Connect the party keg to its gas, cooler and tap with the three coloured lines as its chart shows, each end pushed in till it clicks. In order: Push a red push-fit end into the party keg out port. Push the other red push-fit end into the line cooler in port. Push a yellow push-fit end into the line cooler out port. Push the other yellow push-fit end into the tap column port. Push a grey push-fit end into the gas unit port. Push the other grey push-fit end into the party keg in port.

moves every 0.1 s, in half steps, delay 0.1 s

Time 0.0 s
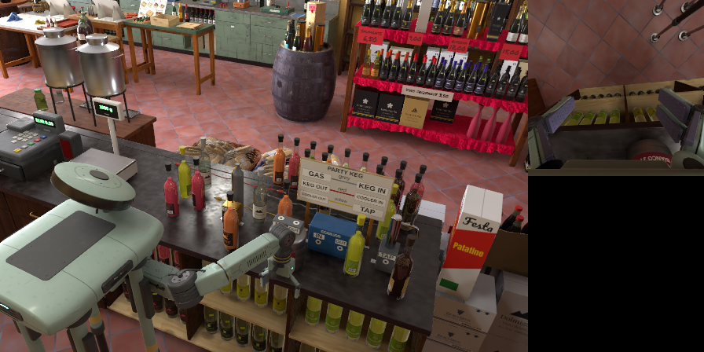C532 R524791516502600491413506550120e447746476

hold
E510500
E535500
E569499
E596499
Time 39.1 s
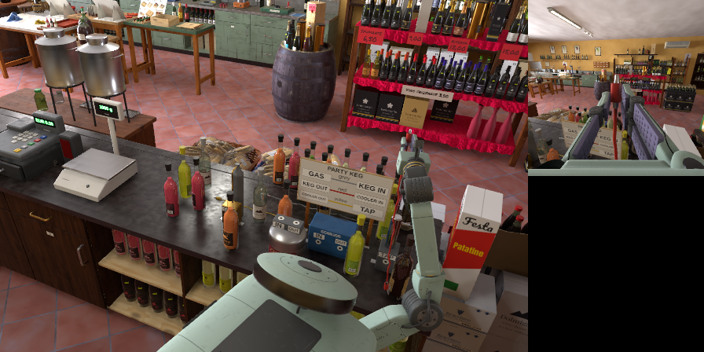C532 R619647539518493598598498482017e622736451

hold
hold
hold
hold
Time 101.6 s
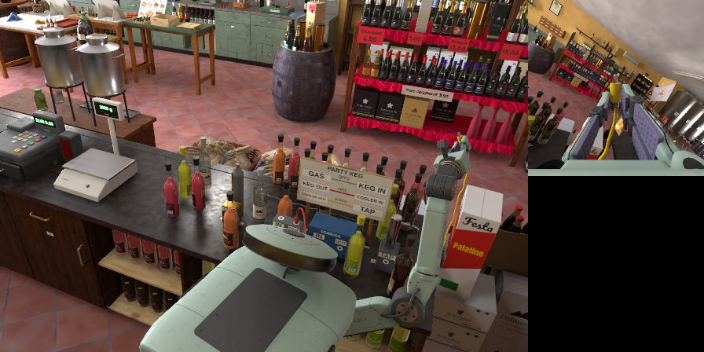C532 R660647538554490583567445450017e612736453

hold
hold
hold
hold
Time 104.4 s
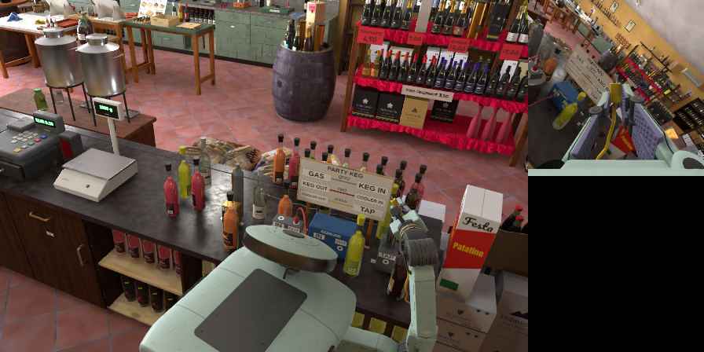C532 R609692510506518598576435507017e615769431

R434604504463490506500
R438604508464494508500
R445608511463496511500
R451608515462500514500
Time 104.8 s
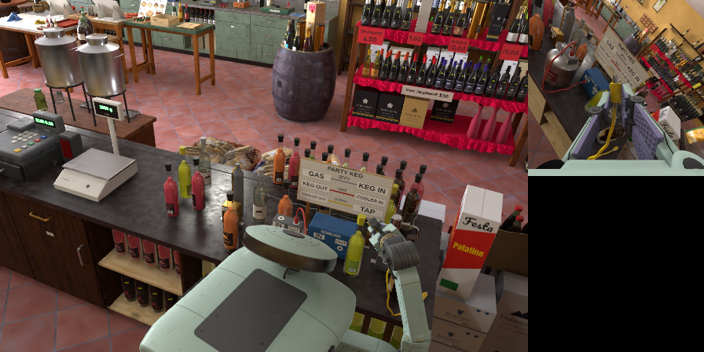C532 R595713511499541591577442527017e614773428

R456610519462504514500
R459612524461506516500
R465610528462510518500
R471608531462516518500
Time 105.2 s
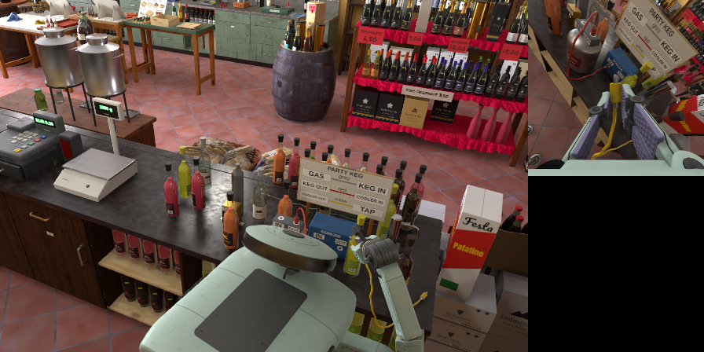C532 R586736515495563577583459538017e613774426

R476608536463520515500
R479606541463522515500
R483604548466526516500
R485602553466530513500
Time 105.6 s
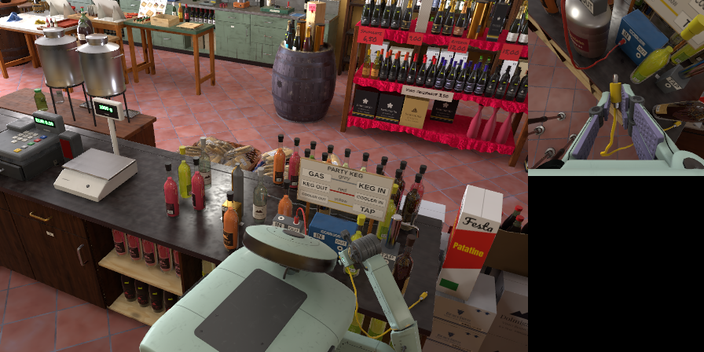C532 R580760522495582558592481534017e613770427

R489598560467534511500
R492594566468536508500
R499588573471538504500
R505582581473538501500e510426608
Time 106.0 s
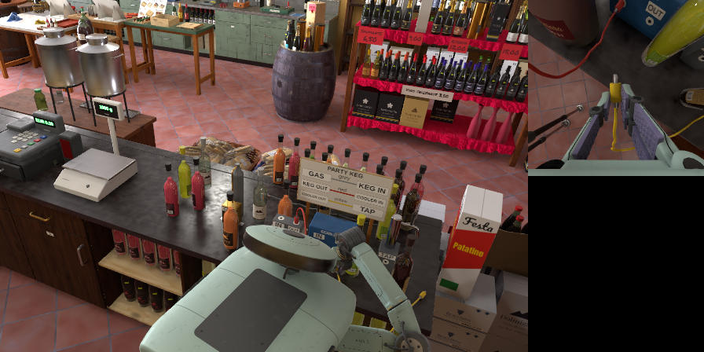C532 R578781535499593536599496514017e616757437

R510572590477540494500e516450635
R515564596481540490500e514478649
R518552601485536485500e509502652
R523542606490534481500e494498646
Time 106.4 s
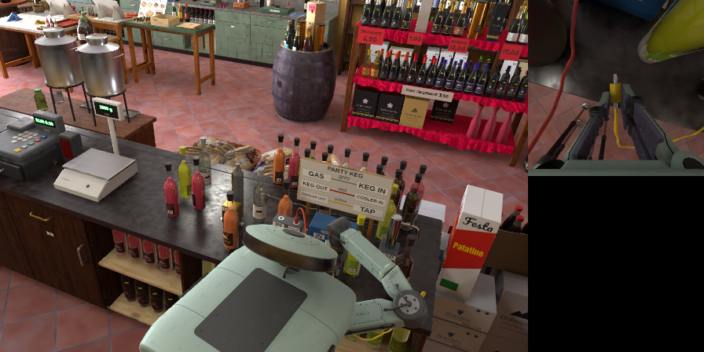C532 R580797552508598516599494487017e619747464

R527530606495532478500e479484629
R528518599498526476500e475494611
R524506574501516481500e485516583
R515502549502510487500e492518552
